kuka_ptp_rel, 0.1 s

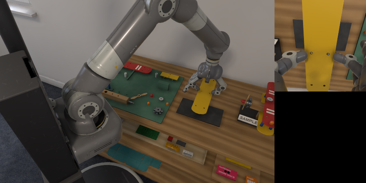R joints 5 40 2 91 -18 56 -137, 665 -50 921, 2 -3 -100, -51 86 -3, 56, tips 0 -41 164, 30 99 175, 0 39 164, -30 95 177. Torso joints 772. Base. Camera -50 -518 1636, 40 63 -67, 84 -55 -2

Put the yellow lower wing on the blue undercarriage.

PTP_REL {A1 0.01, A2 0.18, A3 0.01, A4 -0.01, A5 0.03, A6 -0.20, A7 0.08}
GRIP(41.0)
